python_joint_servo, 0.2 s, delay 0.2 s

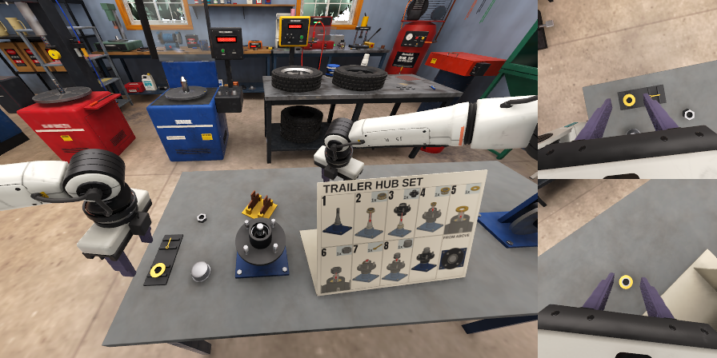R joints 105 29 -124 84 -96 69 103, 592 -258 894, 26 -28 -92, -73 -69 0, 58. L joints 101 60 -108 126 -96 93 153, 365 302 914, 0 24 -97, 100 -4 -1, 70. Torso joints 363. Base. Camera 153 -3 1338, 74 -3 -67, -5 -100 0
right.servo_j([1.841, 0.501, -2.173, 1.461, -1.676, 1.202, 1.800])
right.gripper.move(0.058)
left.servo_j([1.771, 1.041, -1.880, 2.193, -1.674, 1.621, 2.674])
left.gripper.move(0.070)
torso.move(0.363)
base.move(0.000, 0.000, 0.000)

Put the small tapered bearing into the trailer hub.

right.servo_j([1.830, 0.498, -2.175, 1.455, -1.682, 1.194, 1.802])
left.servo_j([1.772, 1.038, -1.881, 2.194, -1.677, 1.621, 2.673])
